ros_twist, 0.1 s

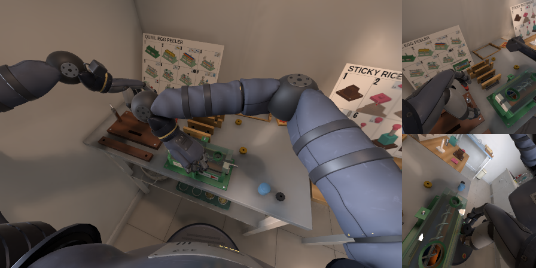R 339 58 118, -2 0 -100, -41 -91 0, 33, tips 15 23 125, 24 71 126, 6 71 126, -10 40 66, -22 40 59. L 484 228 194, -17 -39 -91, -91 42 0, 64, tips 15 -7 124, 24 -86 125, 7 -86 126, -10 -40 66, -22 -39 59. Base. Head 6 52. Camera 125 9 549, 61 7 -79, 11 -99 0

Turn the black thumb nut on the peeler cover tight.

right_twist: {linear: {x: -0.001, y: 0.008, z: 0.000}, angular: {x: -0.02, y: 0.02, z: 1.13}}
right_gripper: {position: 0.024}
right_thumb: {thumb_x: 0.001, thumb_y: 0.035, thumb_z: 0.000}
right_index: {index_x: 0.000, index_y: -0.035, index_z: 0.000}
right_middle: {middle_x: 0.000, middle_y: -0.025, middle_z: 0.000}
right_ring: {ring_x: 0.000, ring_y: 0.000, ring_z: 0.000}
right_little: {little_x: 0.000, little_y: 0.000, little_z: 0.000}
left_twist: {linear: {x: 0.000, y: 0.000, z: 0.000}, angular: {x: 0.00, y: 0.00, z: 0.00}}
left_gripper: {position: 0.065}
left_thumb: {thumb_x: 0.000, thumb_y: 0.000, thumb_z: 0.000}
left_index: {index_x: 0.000, index_y: 0.000, index_z: 0.000}
left_middle: {middle_x: 0.000, middle_y: 0.000, middle_z: 0.000}
left_ring: {ring_x: 0.000, ring_y: 0.000, ring_z: 0.000}
left_little: {little_x: 0.000, little_y: 0.000, little_z: 0.000}
cmd_vel: {linear: {x: 0.000, y: 0.000}, angular: {z: 0.00}}
head: {pan: 0.00, tilt: 0.00}
